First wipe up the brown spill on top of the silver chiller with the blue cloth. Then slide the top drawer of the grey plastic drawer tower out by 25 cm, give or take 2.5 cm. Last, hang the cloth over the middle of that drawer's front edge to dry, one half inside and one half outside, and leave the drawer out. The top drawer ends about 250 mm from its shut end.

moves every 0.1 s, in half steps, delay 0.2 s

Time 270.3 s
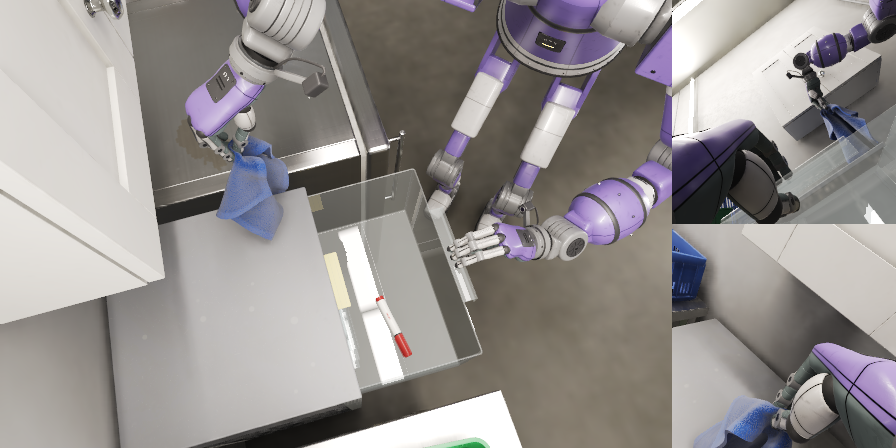C568 R455652338491599495412490454000t515537624i521550625m504547625r488547622e471638420 L549716321407527475526596507018t515470624i520436625m504436624r488437622e663720370

L514500504
hold
hold
R513502495500498500500 Lt505455475i499526488m500512495r500508497
R532504488499496497500 Lt502479492i500511496m500505498r500503499
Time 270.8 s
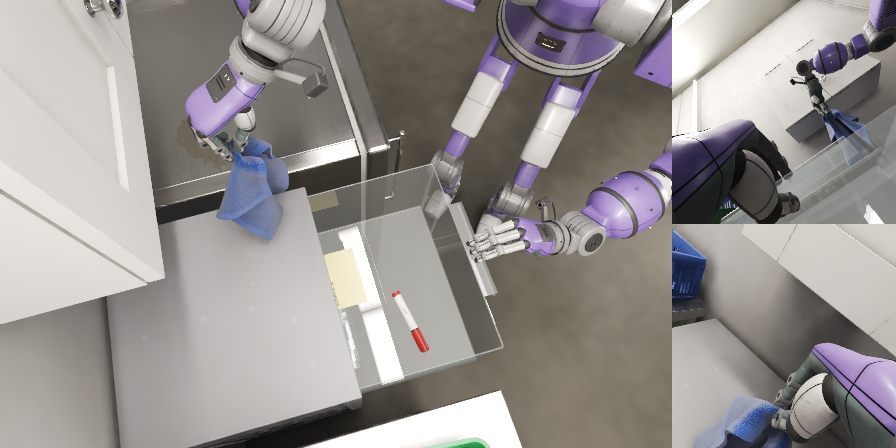C568 R455652338491599495412490454000t515537624i521550625m504547625r488547622e471638420 L553716322407527475526596507018t515470624i520436625m504436624r488437622e667719372

R556510477497494497500 Lt500501500i499500500m500499500r500499500
R575514469493490495500 Li496499500
R591516461494488493500 Lt500501500i499498500m500498500r500498500
R595516459495488491500e510500463 L502502501t500500499i499498500m500498500r500497500
R597518458493488490500e512496462 L508500501t500503499i499496500m500495500r500495500
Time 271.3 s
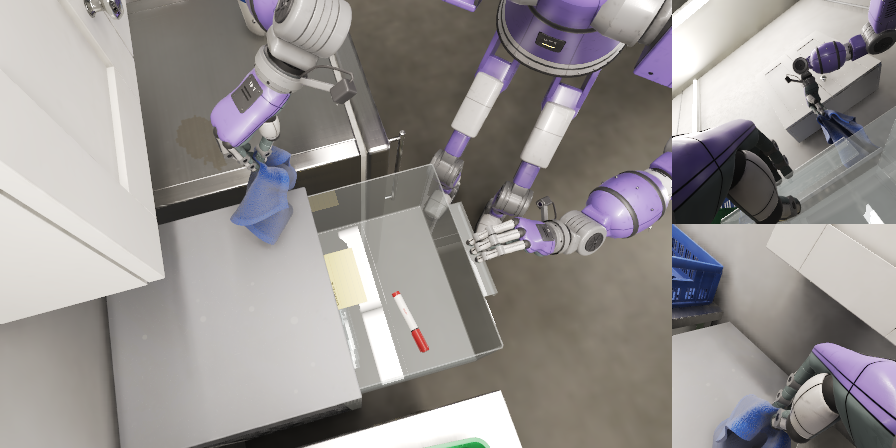C568 R471654331495599491415491449000t515537624i521550625m504547625r488547622e472639414 L553716322407527475526596507024t515473624i521434625m504434625r488435622e667719371

R597518459492488492500 L518500504t500509500i500491500m500492500r500493500e512496512
R598516460492488492500 L531498503t500507500i500493500
R597514459494488493500 L544498495499504497500t500503500i501497500m500498500
R595520459495488491500 L554500476501508494500i500501500
R597518459493488490500 L559498456500512489500
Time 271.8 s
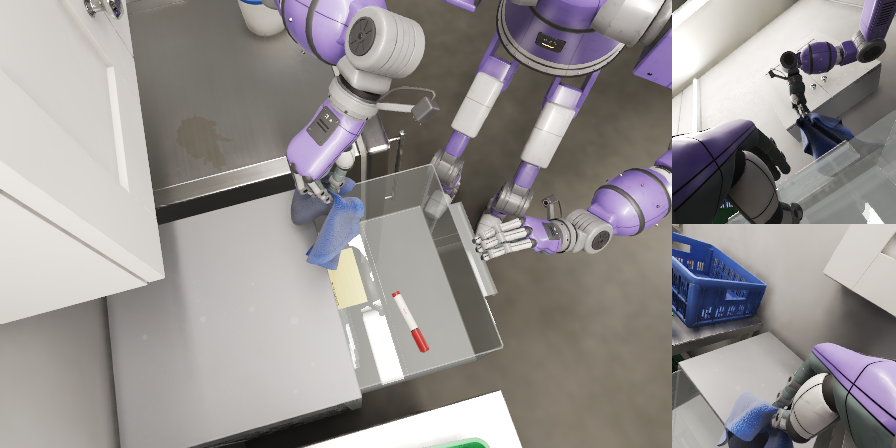C568 R497659320503599485420493440000t515537624i521550625m504547625r488547622e476638402 L560716322407528476527596507039t515480624i521426625m504426625r488427622e672716373

R595520468494490489500 L559498434502514486500t500499501i500501500m500501501
R589522480499494488500 L556498422501518483500
R586528494502498486500 L558498414502518481500
R582532508505502483500 L558498414502518481500
R580534518509504480500e517500477 L558496414502518481500
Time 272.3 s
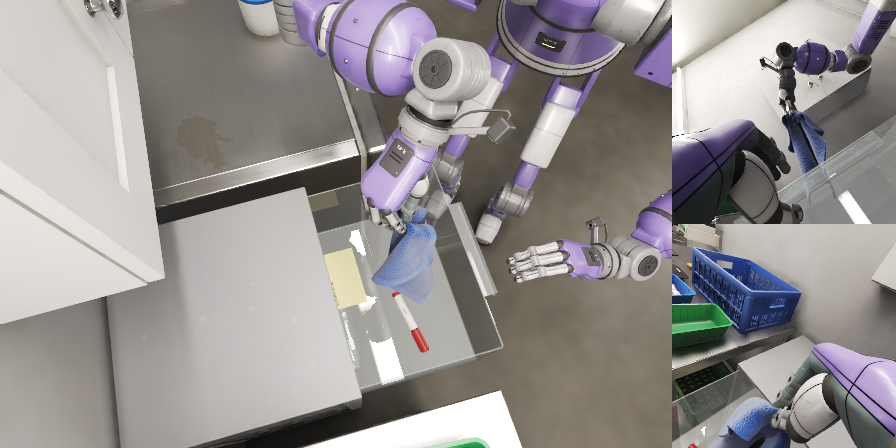C568 R519664313512598483424498435000t515537624i521550625m504547625r488547622e484642389 L574716308409539487539592504036t515479625i521427625m504427626r488427622e683700355

R576534520510504478500e517488481 L557496416502518481500
R574536520509506480500e519500478 L554498421503518484500
R573540519510504483500 L548498430502516486500
R564544517509502489500 L536498448501512487500
R556546516506502492500e524508476 L522498466500508491500
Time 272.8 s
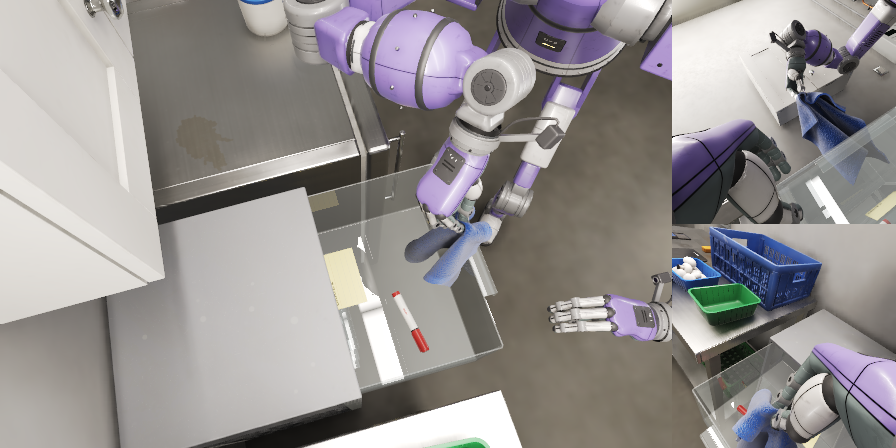C568 R543675318530595490422518439000t515537624i521550625m504547625r488547622e489643382 L590716286416554504554584497036t515479625i521427625m504428626r488427622e680689338

R546554514505500498500e519496482 L509502484
R541556511503498503500e520504480
R539558511503498508500e527518473
R539556511502500510500e536520468
R542554510498500514500e542526464
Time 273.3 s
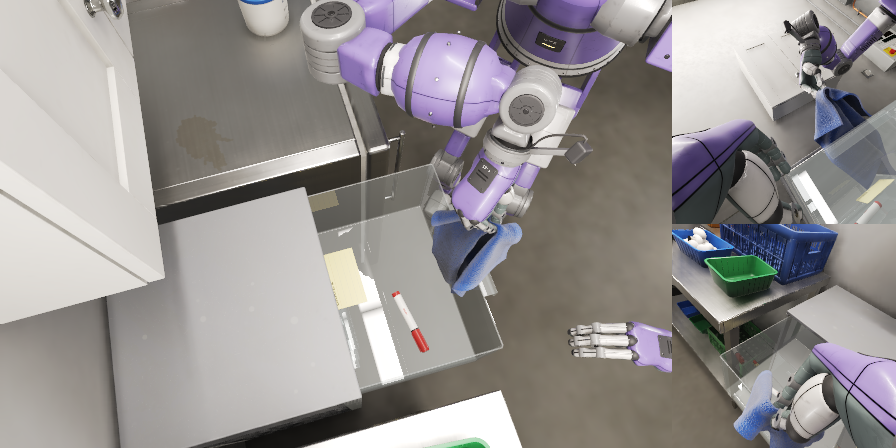C568 R555689322530595494422520440000t515537624i521550625m504547625r488547622e495646376 L593716281418557507557582495036t515479625i521427625m504428626r488427622e677688335

R539550511496498518500e547526464
R541550511497498523500
R539550511496498524500
R532552507496500524500
R524552506495500526500
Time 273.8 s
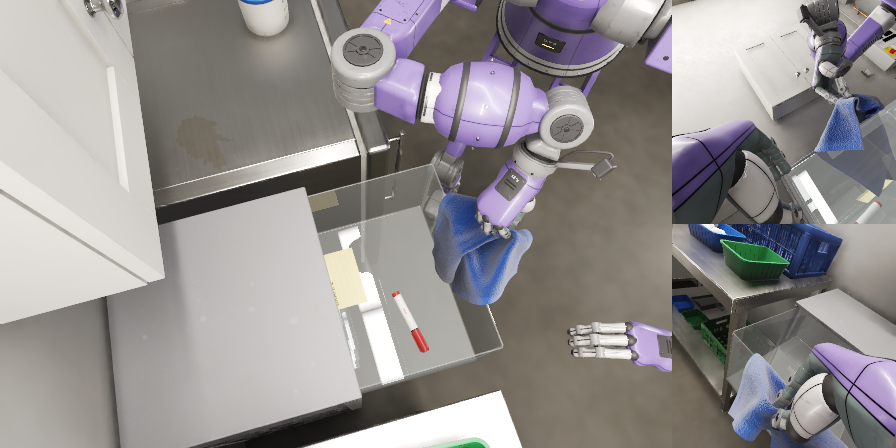C568 R565703325512599491421505439000t515537624i521550625m504547625r488547622e508652366 L593716281418557507557582495036t515479625i521427625m504428626r488427622e677688335

R515548505492500527500e556528477
R512546503493500525500e551540483
R506536501496502520500e538528488
R502524501496502514500e526510492
R500510500
